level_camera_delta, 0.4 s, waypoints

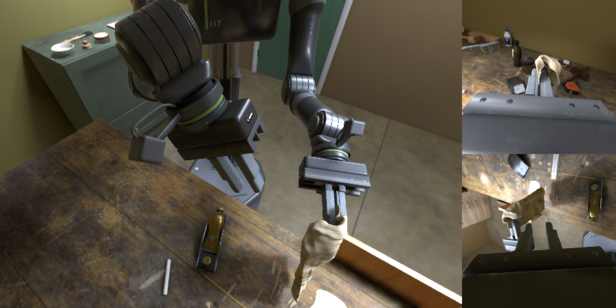R 28 280 198, 47 86 -19, -81 50 31, 24. L 178 357 164, -16 17 -97, -99 0 17, 3. Camera 618, 2 74 67, 100 -2 0

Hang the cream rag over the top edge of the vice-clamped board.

R404506501500500500500 L549514481500467500497
